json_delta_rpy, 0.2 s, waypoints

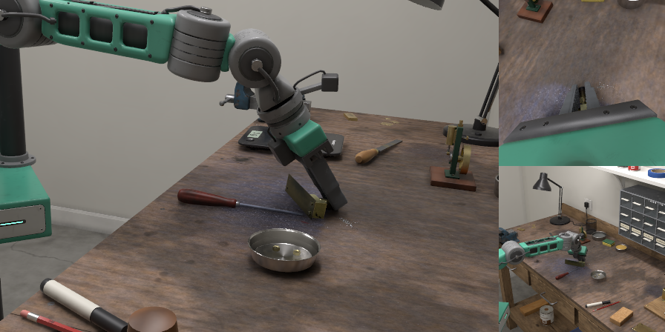R 548 550 24, 14 55 -83, 98 -21 3, 16. Camera 1207 6 338, -82 48 -31, 49 87 6

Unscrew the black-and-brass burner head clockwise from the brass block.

{"arm": {"position": {"x": -3.0, "y": -0.4, "z": -0.4}, "rotation": {"roll": -2.4, "pitch": -10.7, "yaw": 1.2}, "grip": 0.00}}
